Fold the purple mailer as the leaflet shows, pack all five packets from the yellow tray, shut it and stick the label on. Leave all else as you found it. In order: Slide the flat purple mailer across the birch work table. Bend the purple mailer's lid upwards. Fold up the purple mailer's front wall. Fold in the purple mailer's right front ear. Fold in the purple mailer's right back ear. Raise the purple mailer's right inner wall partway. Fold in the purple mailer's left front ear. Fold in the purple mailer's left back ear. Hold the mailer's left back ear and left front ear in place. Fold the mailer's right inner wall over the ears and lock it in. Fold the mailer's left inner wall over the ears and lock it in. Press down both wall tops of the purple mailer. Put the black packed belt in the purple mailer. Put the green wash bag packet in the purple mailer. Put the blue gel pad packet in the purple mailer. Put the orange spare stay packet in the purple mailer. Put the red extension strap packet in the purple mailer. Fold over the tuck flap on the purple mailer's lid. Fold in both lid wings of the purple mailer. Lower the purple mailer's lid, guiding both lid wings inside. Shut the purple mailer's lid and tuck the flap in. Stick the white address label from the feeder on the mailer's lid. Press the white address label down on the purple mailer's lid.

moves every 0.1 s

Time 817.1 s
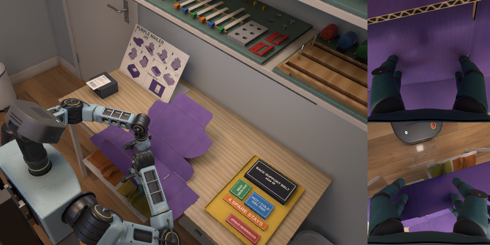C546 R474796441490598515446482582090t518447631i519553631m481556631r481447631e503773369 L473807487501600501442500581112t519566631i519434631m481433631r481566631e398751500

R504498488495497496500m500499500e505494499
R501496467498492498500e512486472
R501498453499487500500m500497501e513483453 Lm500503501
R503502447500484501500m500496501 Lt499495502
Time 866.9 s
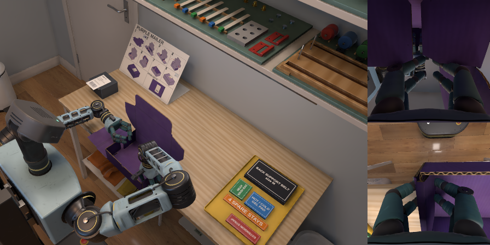C546 R485802447503600498429503570016t519484629i519516629m481517629r481484629e511713385 L455785494571511430570499571012t518514630i519486630m481484630r481517631e353780490

Rt500512495i500480491m500479491r500521490
Rt500511495r500520490
Rt500514494i500484493m500484492r500523488
Ri500483493m500483492r500524488
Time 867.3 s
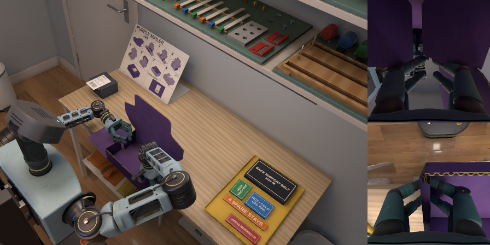C546 R486802446503600498429503570004t519489627i519509627m481509627r481489628e511713385 L456785493571511430570500571011t518514630i519487630m481484630r481517631e353780490

R499500501501500501500i500482492m500481491
R500500500504500504500t500511496i500485493m500485493r500520490 L499506500
R502500498507500507500t500508498i500490496m500490496r500515493 L499505500
R502500498507500507500t500505499i500494498m500494498r500512495 L499504500
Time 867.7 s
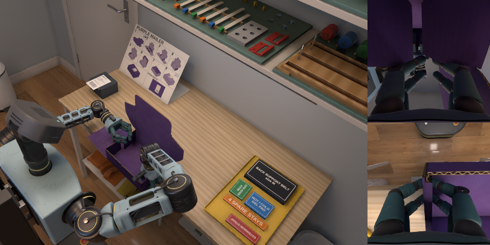C546 R486802446499600502429497570004t519489628i519509628m481510628r481489628e512714382 L456785494571511430570500571011t518514630i519487630m481484630r481517631e353780490

R501501499t500504499i500497499m500496499r500509497
Rt500502500i500497499m500497499r500506498
Rt500501500i500498499m500497499r500505498
Ri500499499m500498499r500504498
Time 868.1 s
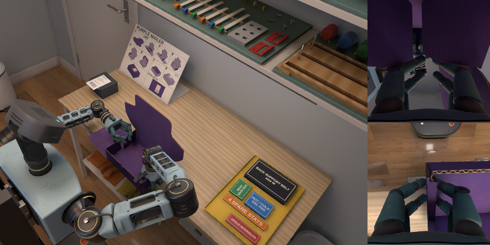C546 R486802446496600505429493570006t519489629i519511629m481511629r481489629e514715379 L455785494571510430570500571012t518514630i519486630m481484630r481517631e353781490

Rt500500499m500499499r500503498
Ri500499500r500503499
R500501500t500499500r500502499
R500501500i500499500m500499500 Lm500499501
Ri500500499m500499500r500501500 Lt501512502i500488502m500491502r500509501
Ri500501500m500501500r500499500 Lt501527503i500473503m500475502r500524502
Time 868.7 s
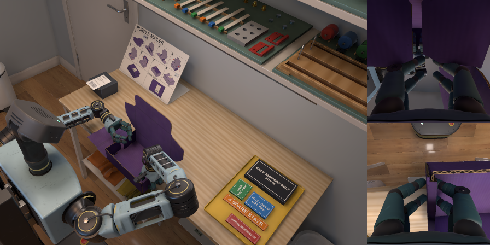C546 R486802446496600505429493570008t519487629i519512629m481512629r481489628e514715379 L455785494571510430570500571014t518515630i519486630m481482631r481518631e353781490

Rt500497500i500503500m500503500r500497500 Lt501535501i500463501m500466500r500534500
Rt500495500i500505500m500505500r500495500 Lt500533499i500463499m500471499r500529499
Rt500482501i500520501m500521501r500481501 Lt500526496i500466496
Rt500471502i500531502m500531502r500469503 Lt500518496i500471494
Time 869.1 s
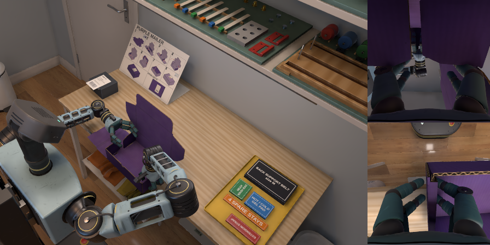C546 R486802446496600505429493570021t519481629i519518629m481518629r481483629e514715379 L456785494571511430570500571082t518551632i519452632m481450632r481550631e353780490

Rt500465502i500539502m500539502r500460503 Lt501513496i500480494
Rt500463501i500535502m500534502r500464502 Li500487496
Ri500525500m500526500r500474500 Lt501504499i500493498
Ri500515499m500515499r500485499 Lt502501500i500498500
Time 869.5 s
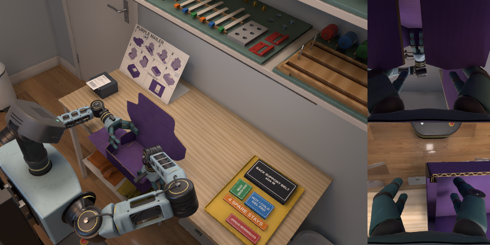C546 R486802446495600505429493570105t519438632i519559632m481559633r481441633e514715379 L455785494571511430570499571109t518561629i519435628m481447631r481553631e353780490

Rr500493498 Lt501498501i500504502m500501500r500499500
Rr500497499 Lt501491502i500515504m500507501r500493501
Lt500489502i500517504m500510501r500490501
Lt500490502i500515503
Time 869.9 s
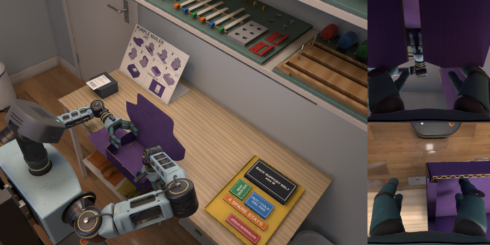C546 R486802446496600505429493570112t519434631i519566631m481566632r481435631e514715379 L455785494571511430570499571097t518555630i519443630m481450632r481550631e353780490

Lm500503500r500497501
L500503499t501499500i500504500m500498500r500502500
L501494498t501501500i500500499m500496500r500504500
R500496500 L500483499497500502500t501502500i500498500m500495500r500504500
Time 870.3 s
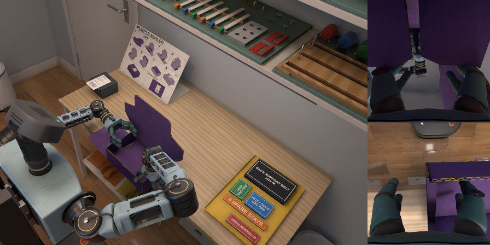C546 R486802446496600505429493570112t519434631i519566631m481566632r481434631e514715379 L455785494571511431570499572079t518548632i519453632m481455632r481545632e352781490

R500477500499500499500 L493475506491497510500t501503500i500497500r500504500
R499455500498499498500 L483472514485494519500t500504499i500495499m500494499r500506499
R497440505496498496500 L475479520479492528500i500496499
R495437514496497496500e487470512 L471489523476491533500
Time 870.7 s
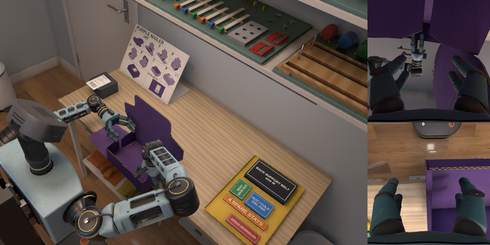C546 R486792446497600503429496570112t519434631i519566631m481566632r481434631e513711377 L452778497573513433565519574088t518552631i519449631m481449632r481551631e347776493

R493454534496494497500e484480533 L471496525474490536500
R490474552498490498500 L471500526474490536500i500499500
R487491565499488499500 L471501526474489537500
R486499568500487500500 L470501526474489537500
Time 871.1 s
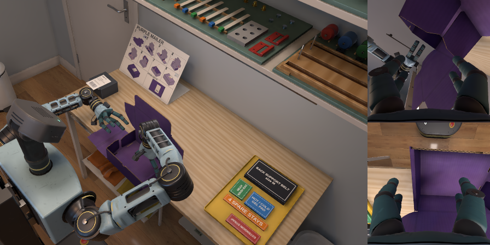C546 R484781459500600500423500564112t519434631i519566631m481566632r481434631e507706389 L443777505574521436542561568090t518553631i519447631m481447631r481553631e339768496

R488501550501490500500 L470501525474489537500
R492501529 L469501524474489537500
L467503522474489537500
L463506518474489535500
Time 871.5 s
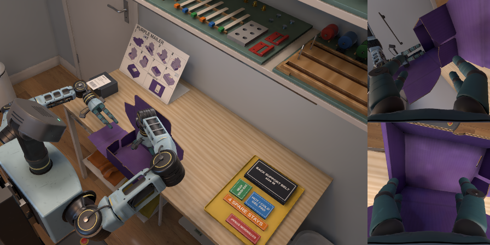C546 R480781472500600500418500557112t519434631i519566631m481566632r481434631e502709400 L433778513571531437505588548090t518553631i519447631m481447631r481553631e334759499

L452515507476490529500
L439525493479490520500
R500500499500500500500 L430533478485492510500
L427538466489494503500
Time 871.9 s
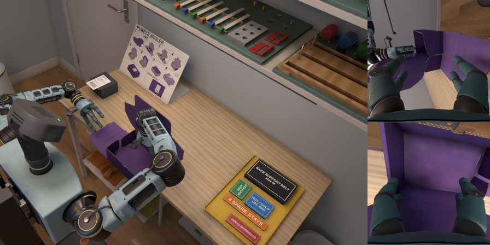C546 R480781472500600500418500557112t519434631i519566631m481566632r481434631e502709400 L416785513571532437478595524090t518553631i519447631m481447631r481553631e323748496

L428540460493495498500
L432540460495495497500
L450529471497495497500
L469517483
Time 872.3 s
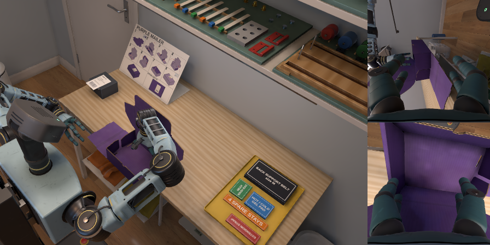C546 R480781472500600500418500557112t519434631i519566631m481566632r481434631e502709400 L396796501575526439479597515090t518553631i519447631m481447631r481553631e320725496

L486507492500499499500
hold
hold
hold
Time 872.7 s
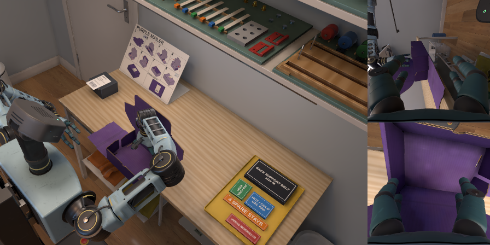C546 R480781472500600500418500557112t519434631i519566631m481566632r481434631e502709400 L392798499576525440480597515090t518553631i519447631m481447631r481553631e320724496

L500499498
hold
R500500498
R500500497
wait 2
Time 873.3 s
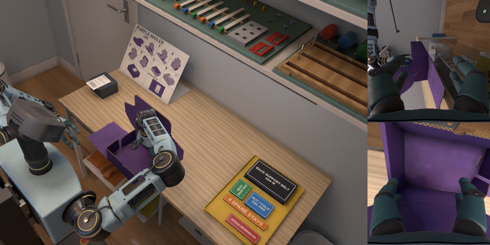C546 R480781472500600500418500557112t519434631i519566631m481566632r481434631e502709400 L392798499576525440480597515090t518553631i519447631m481447631r481553631e320724496

R500499498
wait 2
R502527502500510500500 L500527498500497500500
R505554505500518500500 L500555498500495500500
R510570510500518500500 L502578500500492500500
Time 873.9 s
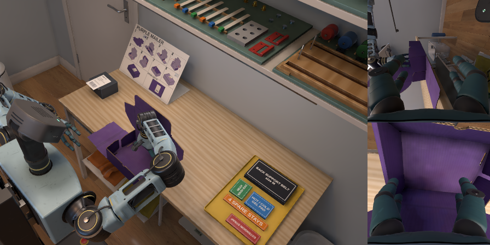C546 R481787472500600500422500563112t519434631i519566631m481566632r481434631e502712402 L392804499577525441480597515090t518553631i519447631m481447631r481553631e318731495

R513568513 L509583504500491500500
R512555510 L529569514501493501500
R507541505 L548549521
R504525501 L546527520
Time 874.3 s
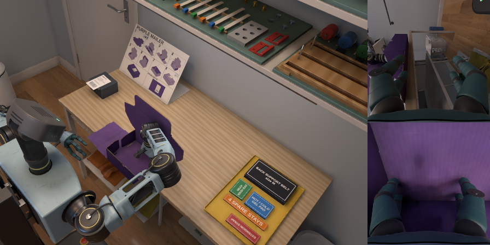C546 R484806476500600499429500570112t519434631i519566631m481566632r481434631e500722407 L398827503581524447480597513090t518553631i519447631m481447631r481553631e320760489

L531512513
hold
L506501503
L503500502500499501500
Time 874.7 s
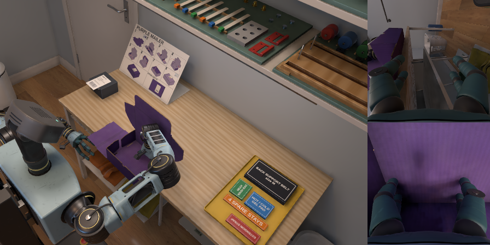C546 R484807476500600500429500570112t519433631i519566631m481566631r481433631e500723407 L405830506581525447479597513090t518553631i519447631m481447631r481553631e326767489

Rm500500499
hold
L500497500
R501509499499500501500 L498481500500498500500
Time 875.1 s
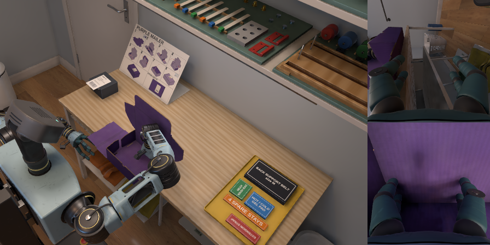C546 R484807476500600500429500570112t519433631i519566631m481566630r481433631e500723407 L406830507581525447478597513090t518553631i519447631m481447631r481553631e326766489

R502509499498500502500 L497463498
R502508499497500503500m500499501r500502501 L500448496501501500500
R502508499497500504500t500502500 L504442494501505501500
R501508500497500504500 L509443492502511503500
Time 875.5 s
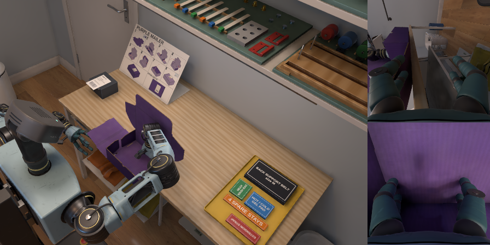C546 R484807477498600498429500570112t519434631i519566631m481567630r481433631e500724408 L405817506581526448478597514090t518553631i519447631m481447631r481553631e320755491

R501509499497500504500 L513447492503516504500
R501509499t499501501 L515453492505520505500
R501509499498500502500 L516460493506522506500m500497499
Rm500499501r500503502 L516466494508523507500m500496499
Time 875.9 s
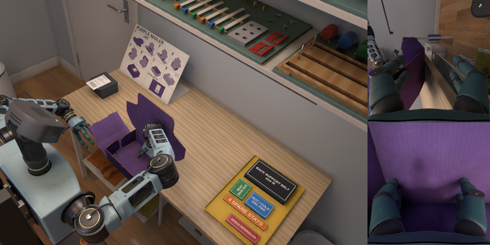C546 R484807477496600496429500570112t518434631i519566631m481566631r481433630e499725409 L409802503569533435476595522090t518553631i519447631m481450632r481553631e321748495

L517472496509522507500m500495499
Rr500504502 L525477503508517506500m500495499
Rm500499501 L534482509506512504500m500495499
L540485511502504501500m500495499
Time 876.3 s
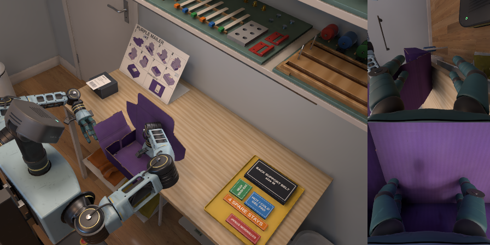C546 R484807477496600496429500570112t518434631i519566631m481566631r481433631e499725409 L415794504552543426475591535090t518553631i519447631m481448631r481553631e328754498

Rr500505501 L542487507498498499500
Rt501500500 L537489495493491495500
Rm500498501 L531491483490487493500
Ri500500499r500505502 L528493474488485491500m500498500
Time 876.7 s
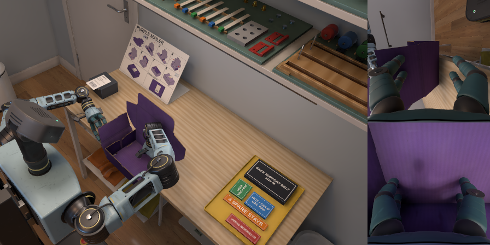C546 R484807477495600496429500570112t519434631i519566631m481567631r481433630e499725409 L427790504557537427477593529090t518553631i519447631m481445630r481553631e335759499

L527495469489485491500m500499500
L528497468492488493500
Rr500506503 L527498470m500500501
Ri500500501 L525498474501495501500m500501501
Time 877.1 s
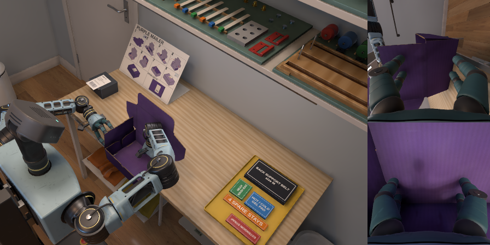C546 R484807477495600496429500570112t519434631i519566630m481567631r481433630e499725409 L435789495569526432482597518090t518553631i519447631m481445631r481553631e332761496

L521497478506498506500
L518496482511499511500m500502500
Rm500497501r500507503 L514496485514500515500m500502500
L512499488517500517500
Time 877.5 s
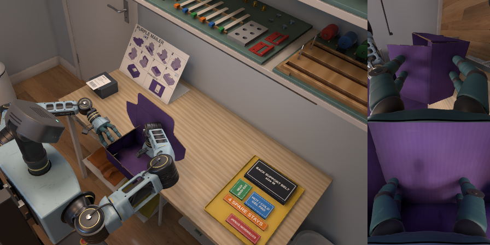C546 R484807477495600496429500570112t519434631i519566631m481566631r481433631e499725409 L441788490568535435475594524090t518553631i519447631m481446631r481553631e334760498

L511503490519500518500
Rr500508503 L510510491519500518500
L510515492518500518500
Rt499500500 L507513495514499513500
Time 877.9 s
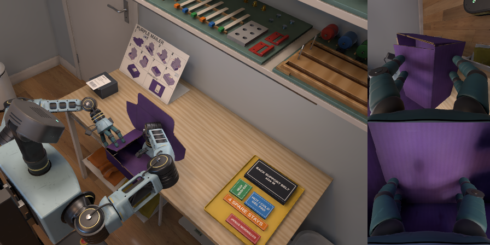C546 R484807477496600496429500570112t519434631i519566631m481566631r481433631e499725409 L444791486557560445456580541090t518553631i519447631m481447631r481553631e338757502

Ri500500499 L505509497
Rr500509503 Li500500501
Rt500500499
hold
